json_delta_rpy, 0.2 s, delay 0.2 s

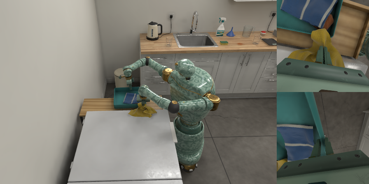R 375 -487 77, -11 7 -99, -56 -83 0, 15. L 433 -205 92, -16 -23 -96, -82 57 0, 2. Base. Camera 1216 827 1238, -46 -64 -61, -81 59 -1

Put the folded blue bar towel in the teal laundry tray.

{"right": {"position": {"x": 1.0, "y": -0.5, "z": 1.0}, "grip": 0.00}, "left": {"grip": 0.04}}
